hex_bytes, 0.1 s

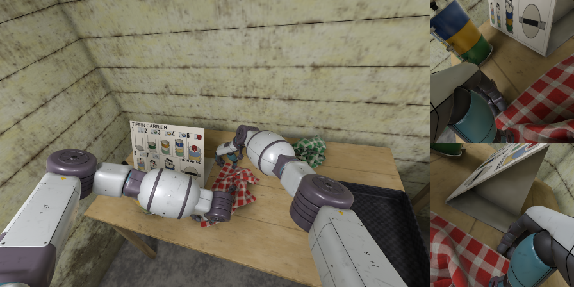R -65 837 681, 1 100 -1, -91 1 42, 44, tips 22 25 154, 30 89 155, 6 89 155. L -173 837 397, 1 100 -1, 90 -1 -44, 36, tips 21 -30 153, 30 -86 155, 6 -86 154. Base. Camera 858, -11 70 71, 99 15 0

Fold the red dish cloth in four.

7FF802807800800800AC88008008008007F08008008008007FD804803800800800B37800800800800800800800800800800800800
